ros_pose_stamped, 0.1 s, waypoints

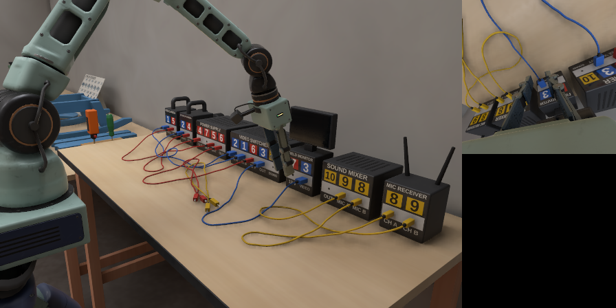R 596 -114 100, 30 -6 -95, 21 98 0, 34. Base. Camera -70 -751 415, 59 75 -30, 79 -61 0
pose: {position: {x: 0.5959, y: -0.1135, z: 0.0998}, orientation: {x: 0.104, y: 0.982, z: -0.015, w: 0.157}}
gripper: {position: 0.0339}
base: {forward: 0.0000, left: 0.0000, turn_left: 0.000}

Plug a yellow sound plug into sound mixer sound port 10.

pose: {position: {x: 0.5134, y: -0.0635, z: 0.1026}, orientation: {x: 0.428, y: 0.890, z: -0.067, w: 0.140}}
base: {forward: -0.0003, left: 0.0002, turn_left: 0.000}
